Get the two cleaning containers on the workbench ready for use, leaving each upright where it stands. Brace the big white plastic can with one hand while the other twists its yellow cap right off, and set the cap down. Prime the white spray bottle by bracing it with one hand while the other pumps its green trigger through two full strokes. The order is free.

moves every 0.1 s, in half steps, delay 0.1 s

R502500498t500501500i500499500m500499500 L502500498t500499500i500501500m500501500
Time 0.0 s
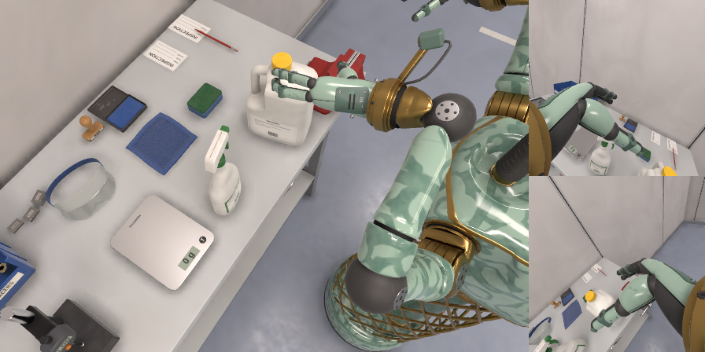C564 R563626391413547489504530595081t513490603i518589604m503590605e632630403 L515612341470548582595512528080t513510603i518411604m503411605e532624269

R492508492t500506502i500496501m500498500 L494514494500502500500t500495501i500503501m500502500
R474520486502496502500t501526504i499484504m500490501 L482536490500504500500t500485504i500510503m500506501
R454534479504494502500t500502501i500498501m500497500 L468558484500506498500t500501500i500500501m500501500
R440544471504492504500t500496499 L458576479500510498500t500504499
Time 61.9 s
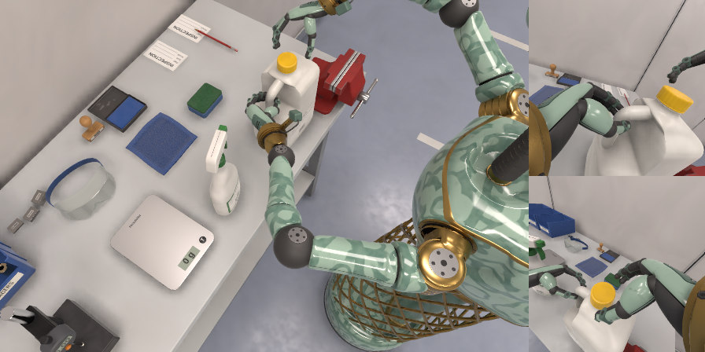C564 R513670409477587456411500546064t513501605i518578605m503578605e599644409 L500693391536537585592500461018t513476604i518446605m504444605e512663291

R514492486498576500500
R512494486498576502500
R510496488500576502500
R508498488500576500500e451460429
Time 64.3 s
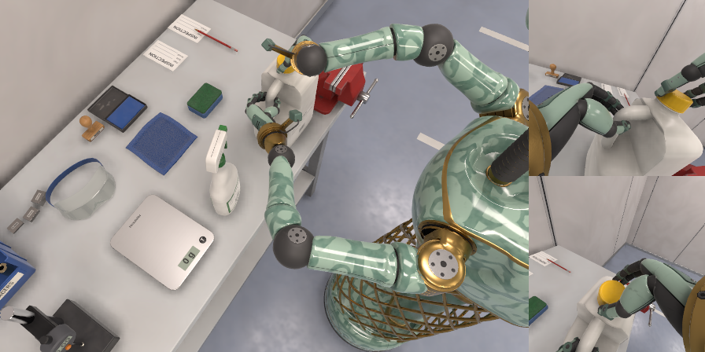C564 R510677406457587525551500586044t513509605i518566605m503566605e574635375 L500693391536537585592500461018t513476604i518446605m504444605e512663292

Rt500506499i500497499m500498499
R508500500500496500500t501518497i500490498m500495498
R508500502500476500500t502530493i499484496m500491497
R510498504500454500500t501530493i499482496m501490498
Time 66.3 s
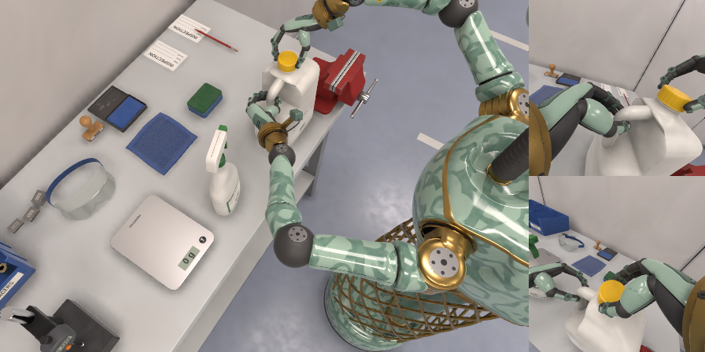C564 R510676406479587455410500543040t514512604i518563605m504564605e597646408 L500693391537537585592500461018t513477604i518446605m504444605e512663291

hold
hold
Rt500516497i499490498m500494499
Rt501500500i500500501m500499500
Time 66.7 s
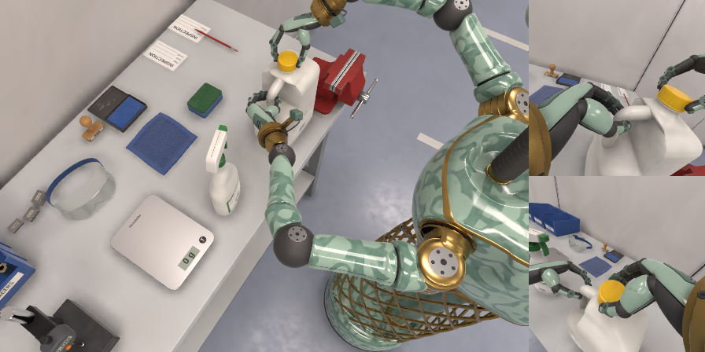C564 R510676406481586454407499537040t514512604i518564605m504564605e596647409 L500693391537537585592500461018t513477604i518446605m504444605e512663291

Rt500498500i500501500m500501500
Rt500497500i500502500m500502500 Lt502483495m499504500
Rt500497500i500503500m500503500
Rt499493500i500507500m500507500
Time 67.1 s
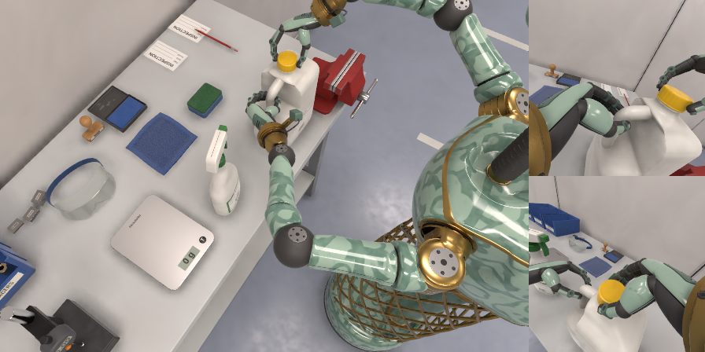C564 R510676406481586454407499537045t514509604i519566606m504567605e596647409 L500693391536537585592500461018t513476604i518446605m504444605e512663291

Rt499491500i499512500m500513500
Rt499493500i499511499
Rt499497500i499505500m500504500
hold
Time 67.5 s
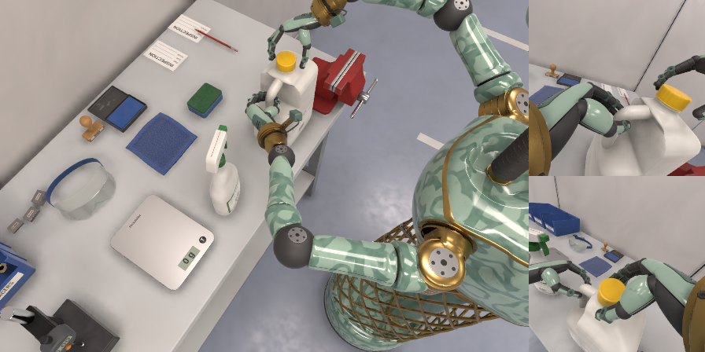C564 R510676406481586453407500538064t513501605i518578606m503579606e596647409 L500693391536537585592500461018t513476604i518446605m503444606e512663291

Ri500498500
R506500500
hold
hold
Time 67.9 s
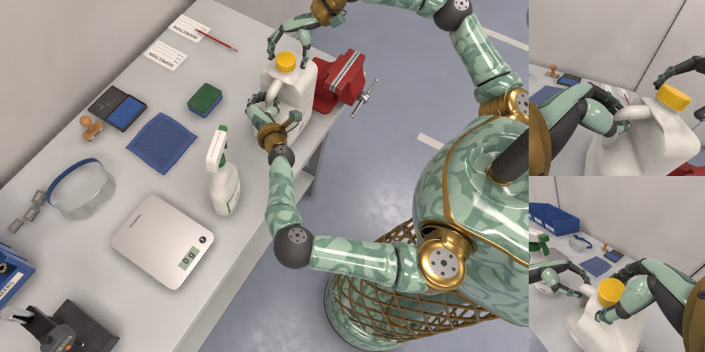C564 R510676406481586453407500538064t513501605i518577606m503578606e596647409 L500693391536537585592500461018t513476604i518446605m503444606e512663291

R508496502
R510490504
R510480508 Lt501484495m501505498
R512470514
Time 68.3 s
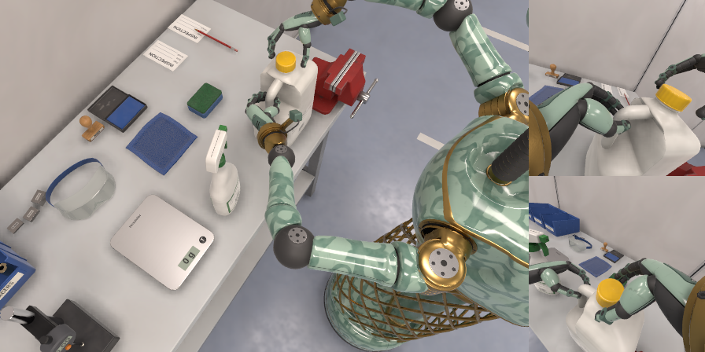C564 R511675407481586453407500537064t513501605i518577605m503578606e596647409 L500693391536537585592500461018t513476604i518446605m503444606e512663291

R514472512502518498500
R514480500502548498500
R516486490500568500500
R516488486500574502500
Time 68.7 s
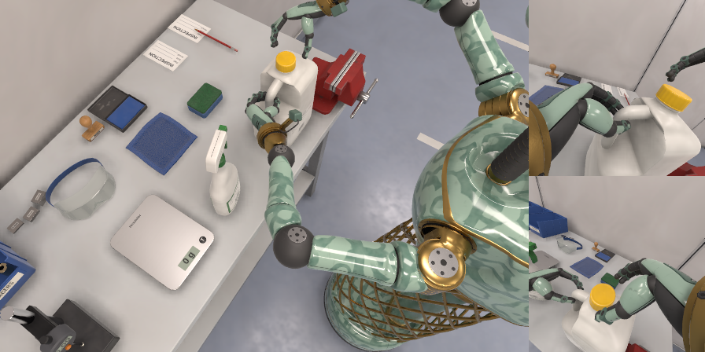C564 R512670409475587458415501553064t513501605i518577605m503578606e599642408 L500693391536537585592500461018t513476604i518446605m504444606e512663291

R512492486498574502500e491436448
R510494488498576502500
R508496488500576500500
R508500488500576500500
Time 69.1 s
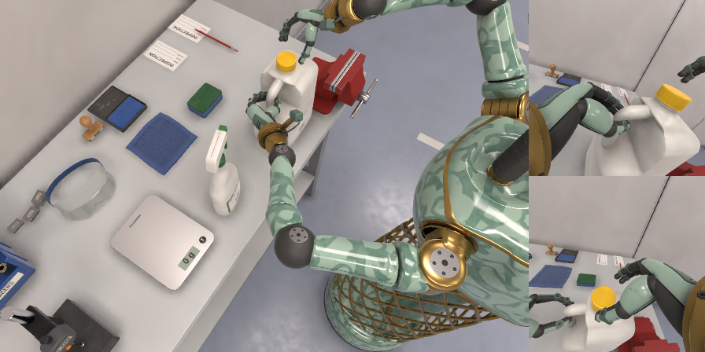C564 R513668407455587478456500590064t513501605i518577605m503578606e601627397 L500693391536537585592500461018t513476604i518446605m504444606e512663291

R508502488498576502500
R510504490498576502500
R510506490500574500500
R508508490500574500500
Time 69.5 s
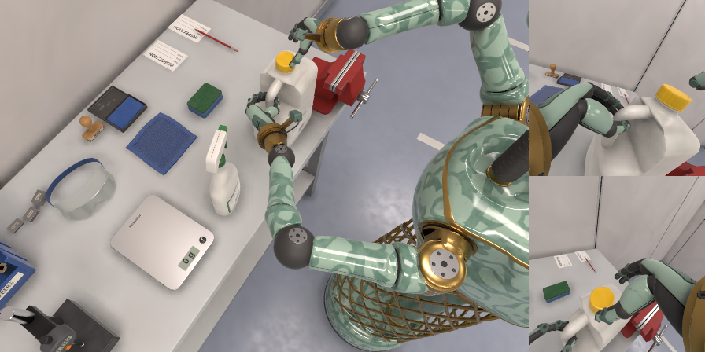C564 R513668405451587506513500599064t513501605i518577605m503578606e589623382 L500693391536537585592500461018t513476604i518446605m504444606e512663291

R506508490500558502500
R508506494
R510502500500506500500
R510500504
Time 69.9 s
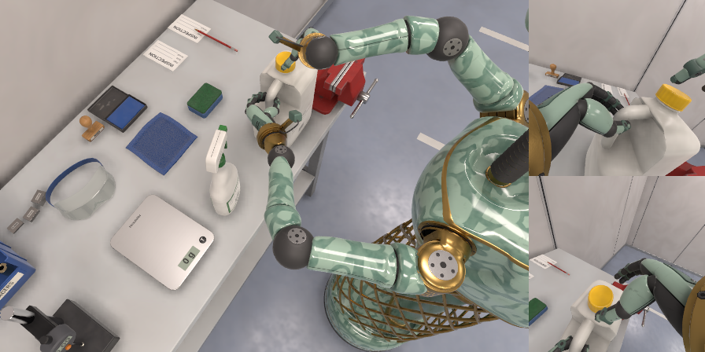C564 R513669403457586525550500586064t513501605i518577605m503578606e578629373 L500693391536537585592500461018t513476604i518446605m504444605e512663292

hold
hold
R496518504t500505500i500495500m500495500
R486534510
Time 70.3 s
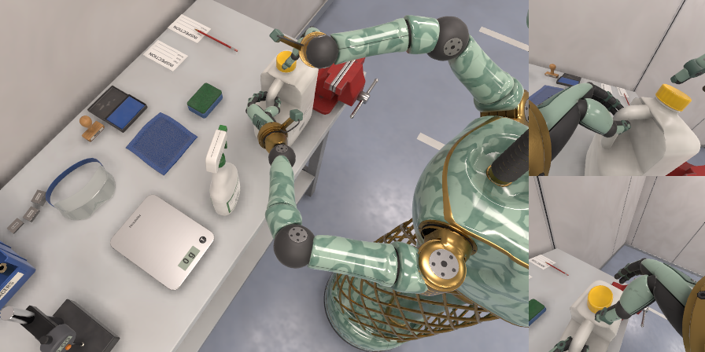C564 R514669404457587526551500586064t513501605i518577605m503578606e578629373 L500693391536537585592500461018t513476604i518446605m504444606e512663292

R488532510i500495500m500495500
R496522508t500504500i500495500m500495500
R502514506t500504500i500495500m500495500
R504510504t500504500i500495500m500495500
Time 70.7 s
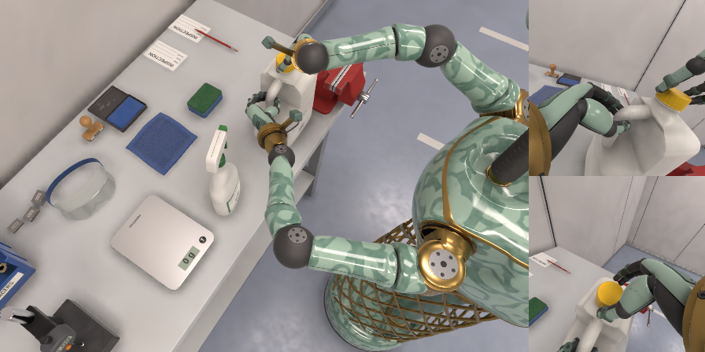C564 R510675406457587526551500586053t513506605i518571605m504572606e574634374 L500693391537537585592500461018t513476604i518446605m504444605e512663292

Rt500504500i500495500m500495500 L508498502
Rt500504500i500495500m500495500
Rt500499500i500495500m500494500
Rt500501500i500499500m500499500
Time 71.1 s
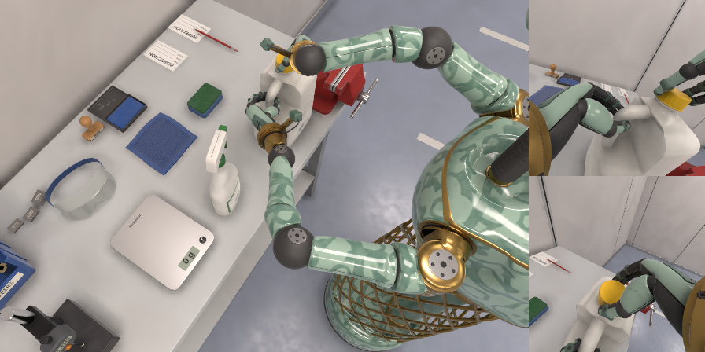C564 R510677406457587526551500586044t513509605i518566605m504566606e574635374 L500693391536537585592500461018t513476604i518446605m504444605e512663292

Rt501513499i500493499m500497499
R508500500500496500500t502525496i500487497m500494498
R508500502500474500500t502532492i499481495m500490497
R510500504500450500500t502530492
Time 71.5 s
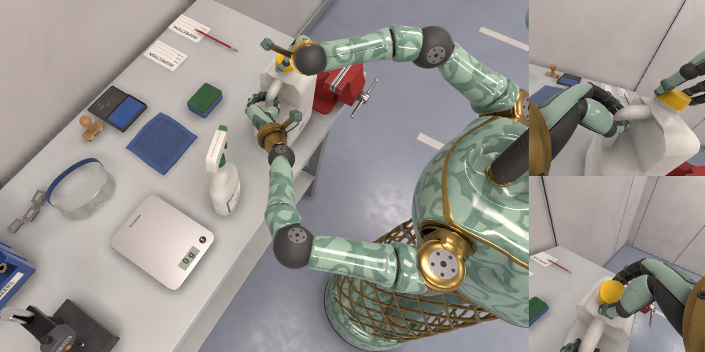C564 R510677406457587525550499587041t513511605i518564605m503565606e574635374 L500693391536537585592500461018t513476604i518446605m504444605e512663292

R510500506498440500500t502531492i499479495m500487497
R510500506498440500500t501530492
R508500504500440500500m501488497
R506500504500438500500
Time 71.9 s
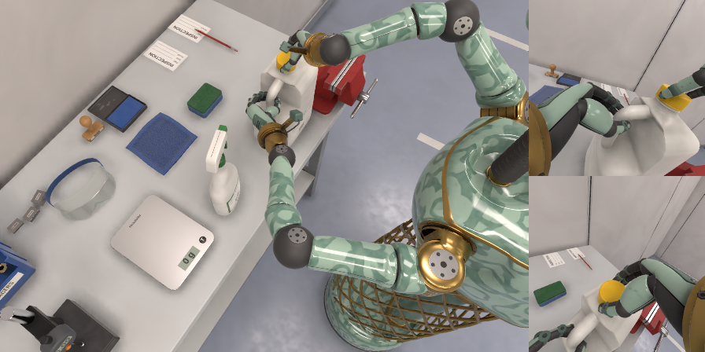C564 R510676406451587506511500599040t514512605i517563605m503564605e585627383 L500692391537537585592500461018t513476604i518446605m504444605e512663292

R506500504498438500500
R504500504498438500500
R504502504500440500500
R504502504500440500500
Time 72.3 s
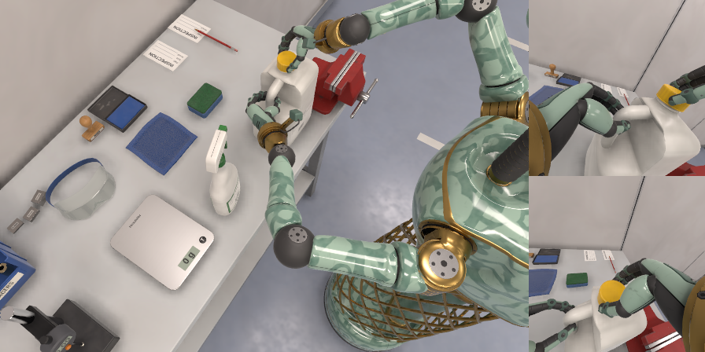C564 R510676406454587482465500593040t514512605i518563605m503564605e595628395 L500693391537537585592500461018t513476604i518446605m504444605e512663292

R504502504500438500500
R504502506500440500500t500531491
R504502506500440500500
R504502504498442500500
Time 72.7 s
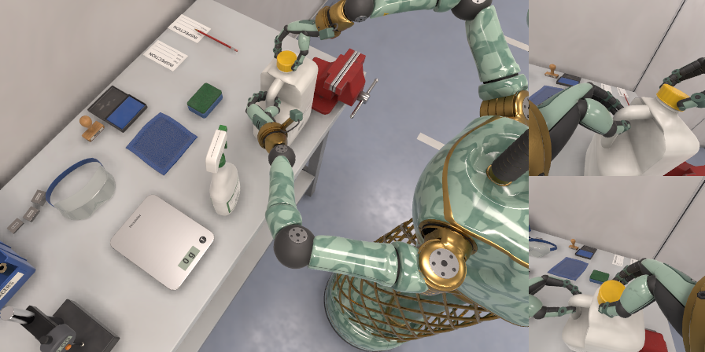C564 R510676406466587464427500568040t514512605i518563605m503564605e599638405 L500692391537537585592500461018t513476604i518446605m504444605e512663291

R506502502498464502500
hold
hold
hold
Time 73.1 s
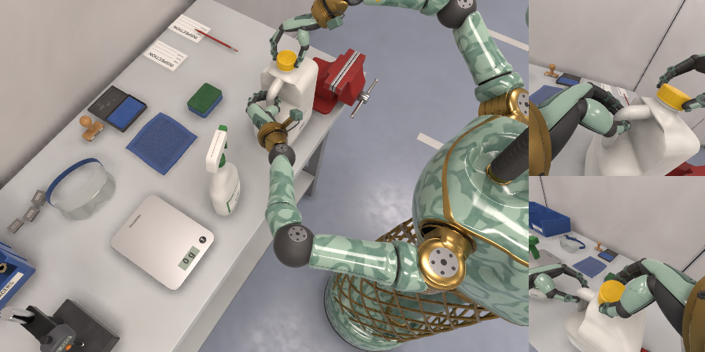C564 R510676406477587456411499545040t513512605i518563606m503565606e597645408 L500693391537537585592500461018t513476604i518446605m504444605e512663291

R508496500t500528493i499481495m500489497
R508490502t500524494i500484496m500490497
R508484502500500498500t499521496i500486497m500491498
R508478500t499519497i500487498m501492498
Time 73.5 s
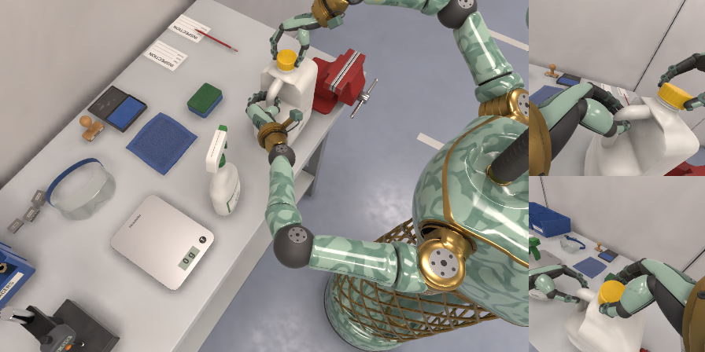C564 R510675406477587456411499545040t513512605i518564605m503565606e597645408 L500692391537537585592500461018t513476604i518446605m504444605e512663291

R508468500t500517497i499489498
R508464500t501516497m500493498
R506478498t502516498i499491498
R506494498t502515498
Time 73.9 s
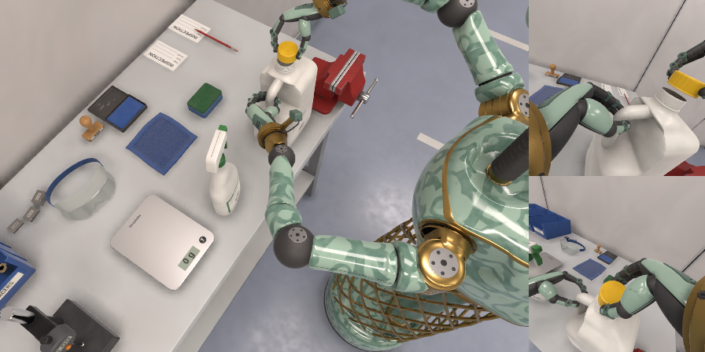C564 R510669406477587456411500545040t511511604i518563606m504565606e596643407 L500693391536537585592500461018t513476604i518446605m504444605e512663291

hold
Ri499492498
Rm501495499 Lt501488497i499508498m500504499
R508494500t502515498 Lt500496499i500503499m500501499
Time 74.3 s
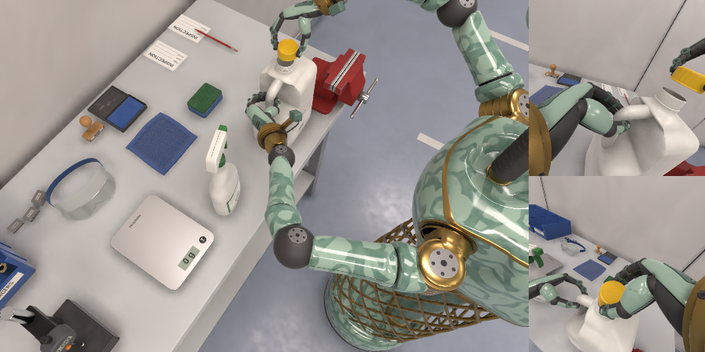C564 R510668406478587456411500545041t511510604i518563605m503564605e595642406 L500693391536537585592500461018t513476604i518446605m504444605e512663291

R508488500i500492499 Lt500501500i500499500m500499500
R506486498 Lt500502500i500498500m500498500
R506486498 Lt500503500i500497500m500497500
R506486498 Lt500504500i500496500m500496500
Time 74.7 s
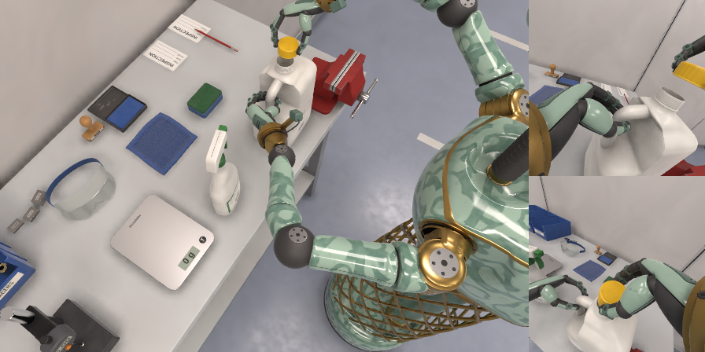C564 R510666406478587456411500545041t512510604i518563605m504565606e595642405 L500693391537537585592500461022t513478604i518444605m504442605e512663291

R504488490 L502498496t500512500i500488500m500489500
R501502456500504500500 L496492480t500513500i500487500m500489500
R499520420500506500500 L485484460
R495534406 L477476438t500505500i500496500
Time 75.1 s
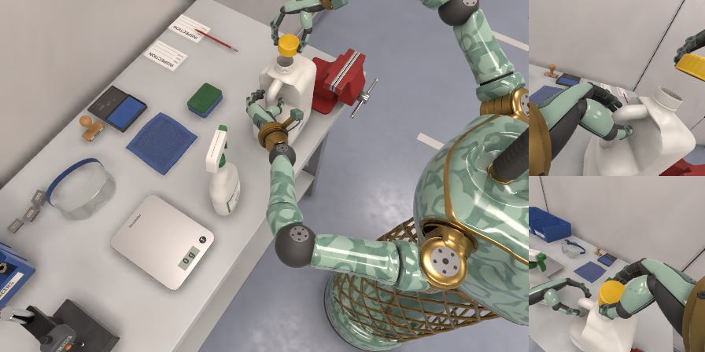C564 R510664403477587456411500547041t512511604i518563605m504565606e595640405 L500692390537537585592500460041t513487605i518434606m503433606e512662290

R491548408500504500500e486486482 L475466428
R487560418500506500500e476486474 L491442444500498500500
R485566426500506500500 L507422464500494500500
R485570436498506500500 L506418470500492500500
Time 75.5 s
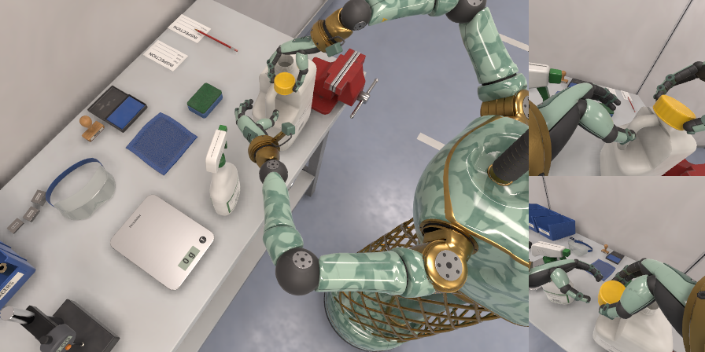C564 R507674384475587457413500550041t512511604i518563605m504565606e594635401 L496683377536537586592500461050t512492605i518430606m503429605e513655278

R485574442498506502500t503514499 L492422466
R483580448500508502500 L469434458
R481582450500510500500 L449448451500502502500
R479586456498512500500 L437460447500504502500
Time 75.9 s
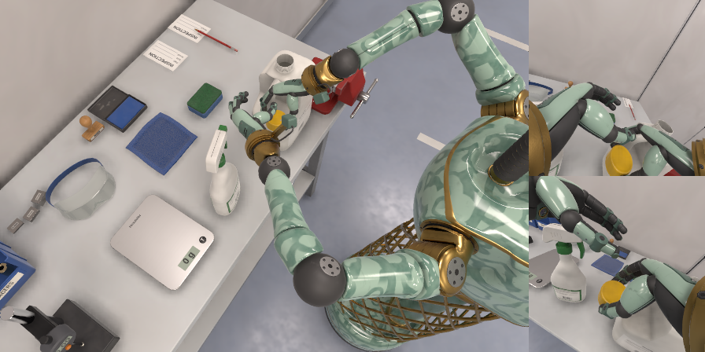C564 R502690371473587459416499554041t513511605i518563605m504565606e585634392 L493667369533537587593500464050t512492605i518430606m503429605e519640272

R481590464498512500500 L433466447500504500500
R486594474500512500500 L433474449500504500500
R490594484500514502500 L435480453500504500500
R494586488500514502500 L449486463
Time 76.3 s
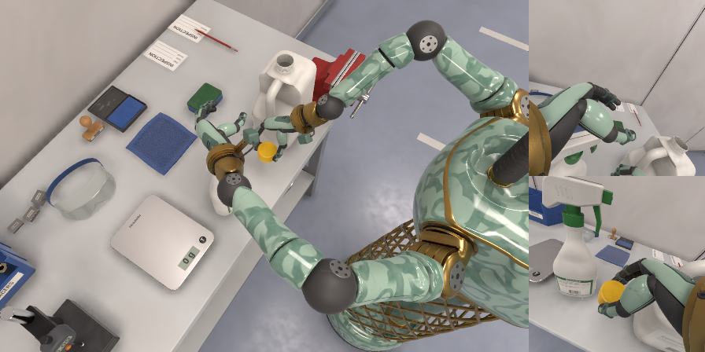C564 R497710363470587461420500561041t514511605i518563605m504565606e573643384 L477659357536537586592500461050t512492605i518430606m503429605e521637271

R496578490500512500500 L468488474
R502568494 L488494484
R506560500500502502500 L502498494500500502500
R506546502t500514498
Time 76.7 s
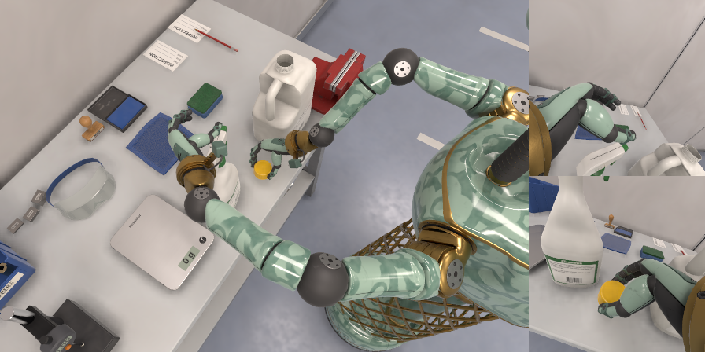C564 R495728361467587463426500567041t514511605i518563605m504565606e568658382 L468657351537537585592500460050t512492605i518430606m503429605e520639273

R506534502
R506522502
R506514500
R506508500
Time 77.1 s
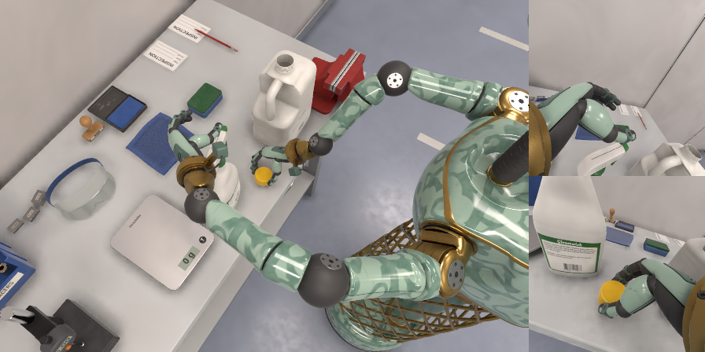C564 R495736361466587463426500567040t513511605i518563605m504565606e567665382 L468657351537537585592500460050t512492605i518430606m503429605e519639273

hold
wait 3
Rt500510499i499494499m500495499
Rt500503500i500498500m500498500
Rt500499500i500501500m500501500
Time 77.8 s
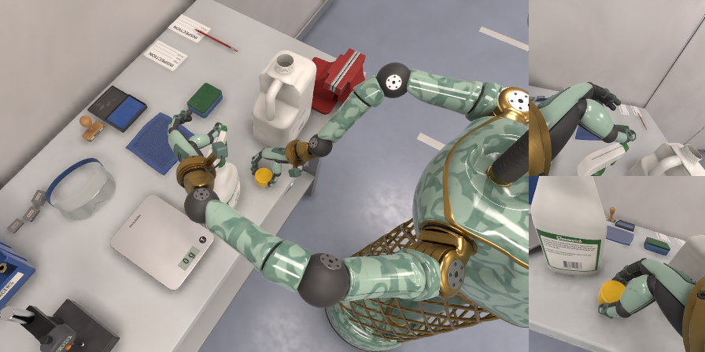C564 R495737361466587463426500567041t513511605i518563605m504565606e567666381 L468657351537537585592500460050t512492605i518430606m503429605e519639273

Rt500498500i500502500m500502500
Rt500497500i500503500m500504500
Rt500496500i500504500m500505500
Rt500490500i500513500m500512500
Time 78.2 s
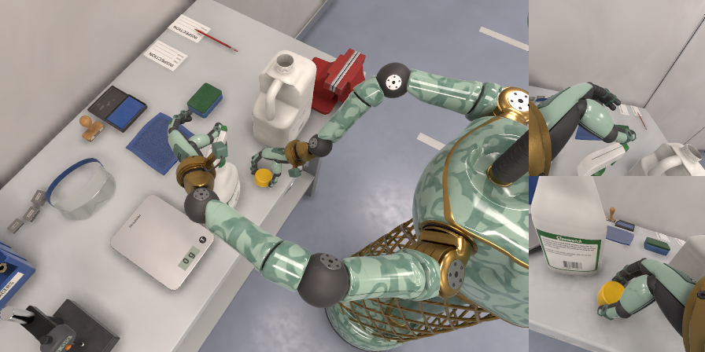C564 R495737361466587463426500567047t513508605i518566605m504568606e567666381 L468657351537537585592500460050t512492605i518430606m503429605e519639273

Rt500492500
Rm500507499
Rt499499499
hold
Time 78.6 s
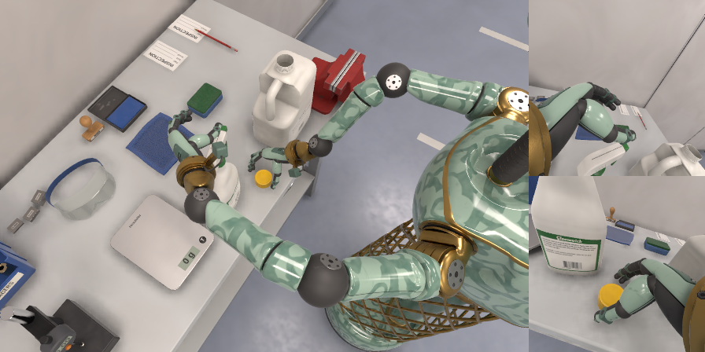C564 R495737361466587463426500567066t513500605i518578606m504579605e567666381 L468657351537537585592500460050t512492605i518430606m503429605e519639273

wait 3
R506498500
R506488500
R506474502
R506456502
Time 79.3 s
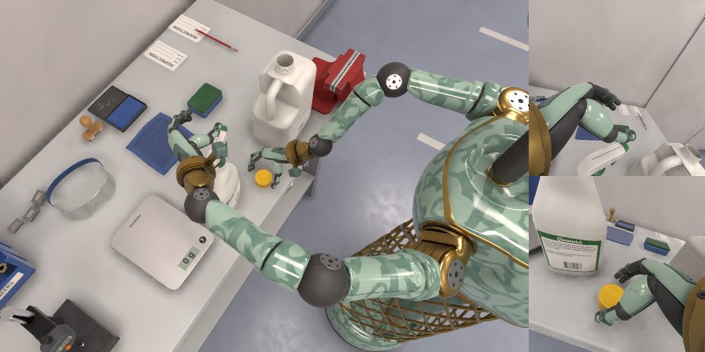C564 R495736361466587463426500567066t512500604i518578606m504579605e567665381 L468657351537537585592500460050t512492605i518430606m503429605e519639273

R508440500
R516424494e510442502
R526414486e516434502
R534410482e522428498
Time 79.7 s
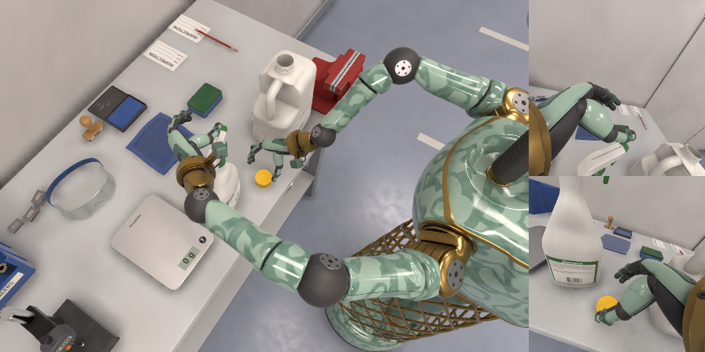C564 R496724360466587463426500567066t512500604i518578606m504579605e569654383 L468657351537537585592500460050t512492605i518430606m503429605e519639273

R536414479e526432494
R532432484
R526452488
R514476494 L504500500
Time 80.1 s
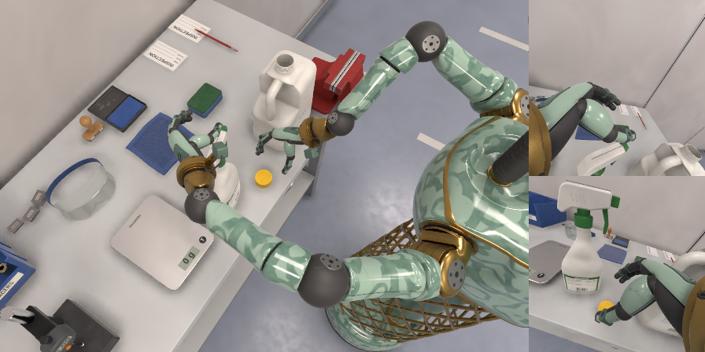C564 R502706356466587463426499567066t512500604i518578606m504579605e575639382 L468657351537537585592500460050t512492605i518430606m503429605e519639273

R506494500
hold
hold
hold
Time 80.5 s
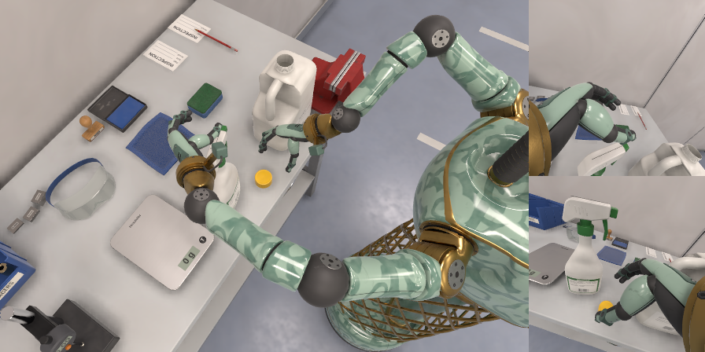C564 R503702356466587463426500567066t512500604i518578606m504579605e576636382 L468657351537537585592500460050t512492605i518430606m503429605e519639273

hold
hold
hold
hold
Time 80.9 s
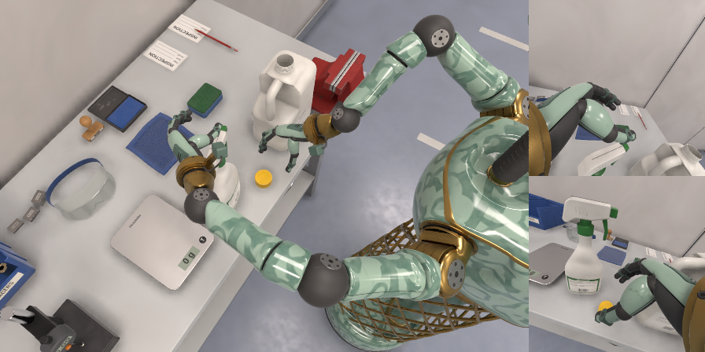C564 R503702356466587463426500567066t512500604i518578606m504579605e576636382 L468657351537537585592500460050t512492605i518430606m503429605e519639273

hold
hold
hold
hold
